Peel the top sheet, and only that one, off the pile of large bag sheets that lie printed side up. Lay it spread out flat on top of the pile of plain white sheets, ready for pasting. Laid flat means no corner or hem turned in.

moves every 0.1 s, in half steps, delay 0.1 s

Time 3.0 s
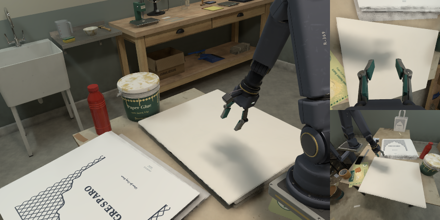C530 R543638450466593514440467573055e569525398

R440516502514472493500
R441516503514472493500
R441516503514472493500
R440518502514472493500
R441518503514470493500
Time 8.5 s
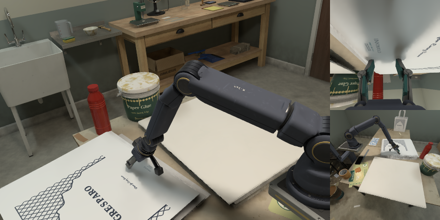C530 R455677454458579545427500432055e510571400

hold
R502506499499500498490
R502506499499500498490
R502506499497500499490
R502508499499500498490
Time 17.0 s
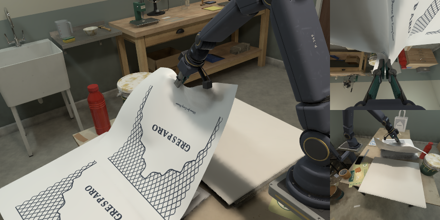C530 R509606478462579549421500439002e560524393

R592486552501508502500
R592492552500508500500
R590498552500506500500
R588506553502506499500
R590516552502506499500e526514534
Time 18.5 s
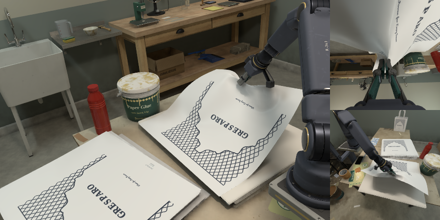C530 R574636517466578552416500446002e593549426

R543590527
R540592525
R535590520
R530586518
R526576516
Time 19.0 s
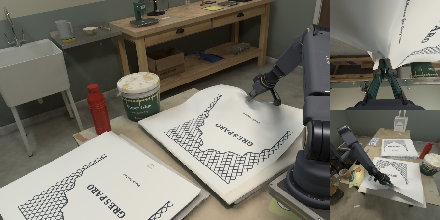C530 R584661524466578552416500446002e602570435

R520566512
R514554509
R511542508
R507528505
R504518503
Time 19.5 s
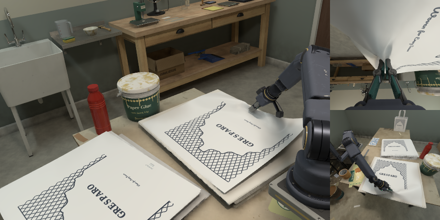C530 R589674526466578553416500446002e604583438

hold
hold
hold
hold
hold
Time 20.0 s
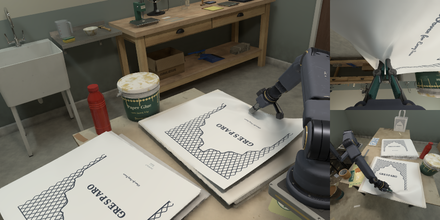C530 R589675526466578553416500446002e605584438

hold
hold
hold
hold
hold
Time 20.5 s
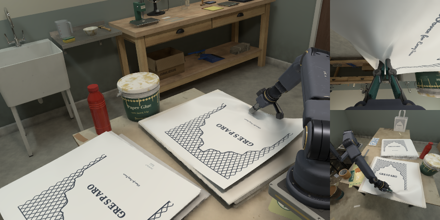C530 R589675526466578553416500446002e605584438

R501502502500500500540
R501502502500500500540
R500500500500500500540
R500500500500500500540
R500500500500500500540
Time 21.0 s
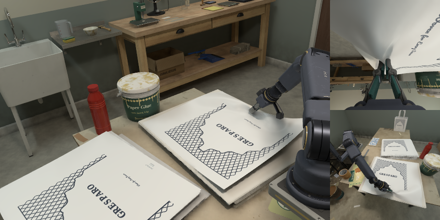C530 R589675526466578553416500446007e605584438

R500502500500500500537
hold
hold
hold
hold
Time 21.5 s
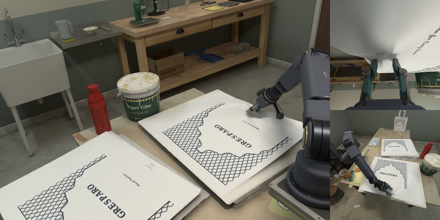C530 R589676526466578553416500446044e605584438

R500498500
hold
R500498500
R500496500
R500494500
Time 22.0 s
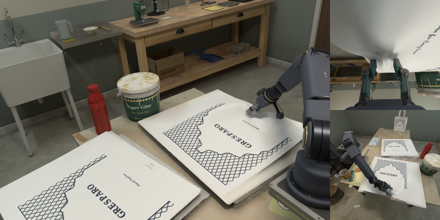C530 R589675526466578553416500446044e605584438

R500490500
R500484500
R500474500e490478498
R500468500
R500466500
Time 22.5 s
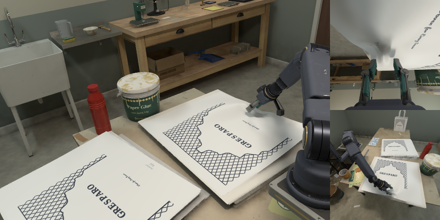C530 R589669526466578553416500446044e603579438

R500474500
R500486500
hold
hold
R498500505500500500463
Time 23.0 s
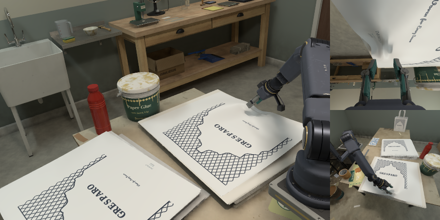C530 R589666526466578553416500446044e603576437

R496502509
R492504511
R492504511
R492504511
R492506511
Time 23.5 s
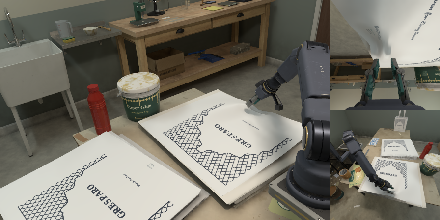C530 R587666529466578552416500446022e600579439

R493504513
R493506513
R495516507
R499524503
R500528500
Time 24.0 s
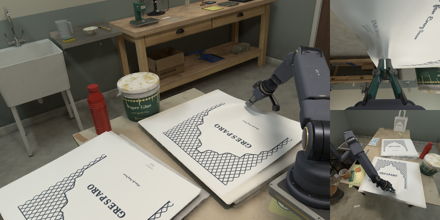C530 R586670531466578552416500446005e599584440

R500528500
R500526500
R500522500
R500518500
R500514500
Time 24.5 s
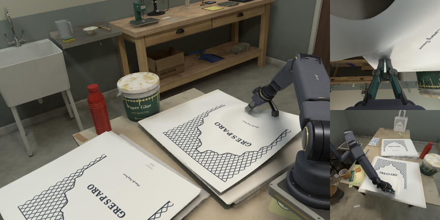C530 R586676532466578553416500446005e599589441

R500508500
hold
hold
hold
hold
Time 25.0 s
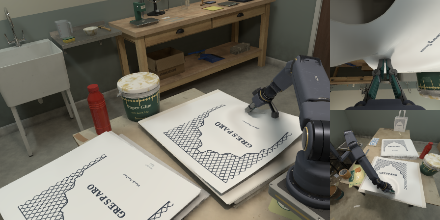C530 R586677532466578553416500446004e599590441

hold
hold
R499492498500500500540
R501476497500500500540
R500454496500500500540
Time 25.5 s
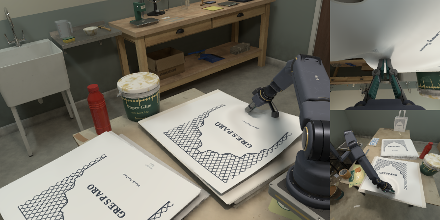C530 R586675531466578553416500446005e599587441

R499436489500500500540
R499420480500500500540
R499412471498500501538
R499412462
R498418456
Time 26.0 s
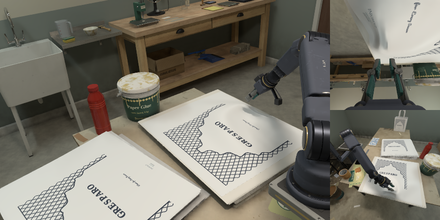C530 R585653525466578553416500446032e601566434

R497434459
R499452467
R497476481
hold
R500500500
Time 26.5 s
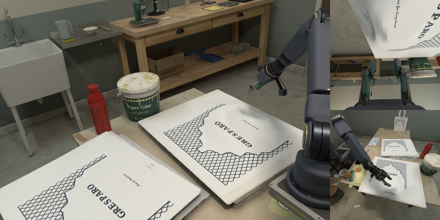C530 R585643518466578553416500446046e601554428

hold
hold
hold
hold
hold
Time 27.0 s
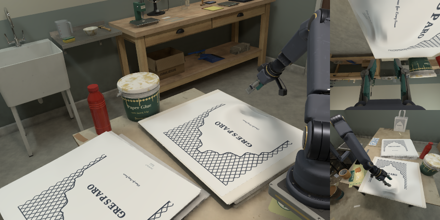C530 R585643518466578552416500446046e601554428

hold
hold
hold
hold
hold
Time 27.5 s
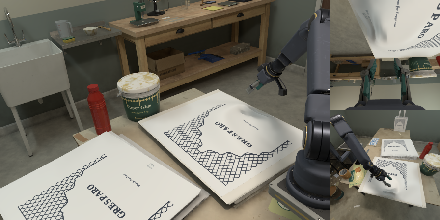C530 R585643518466578552416500446046e601554428

hold
hold
hold
hold
hold
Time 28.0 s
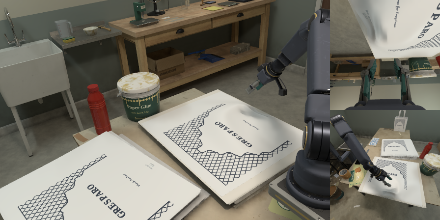C530 R585643518466578552416500446046e601554428

done
